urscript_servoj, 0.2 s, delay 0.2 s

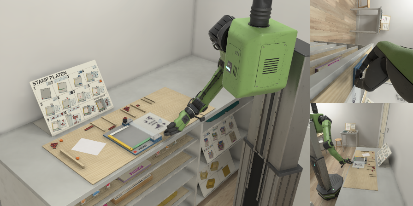R joints -43 36 65 43 -36, 183 -442 39, 68 -42 -60, 53 85 2, 10, tips 15 30 124, 15 65 125, 7 44 63, -10 42 56. Torso joints 900. Base. Camera 756 984 1067, -29 -82 -49, -95 33 2
servoj([-0.7447, 0.6223, 1.1257, 0.7507, -0.6251])
rq_move(229)
set_thumb([0.015, 0.030, 0.124])
set_index([0.015, 0.065, 0.125])
set_middle([0.007, 0.044, 0.063])
set_ring([-0.010, 0.042, 0.056])
set_torso([0.900])
set_base([0.000, 0.000, 0.0000])

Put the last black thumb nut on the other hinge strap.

servoj([-0.7959, 0.7553, 1.1768, 0.7311, -0.3517])
rq_move(255)
set_thumb([0.016, 0.040, 0.121])
set_index([0.016, 0.056, 0.122])
set_ring([-0.010, 0.041, 0.057])
set_base([0.000, 0.000, -0.0003])
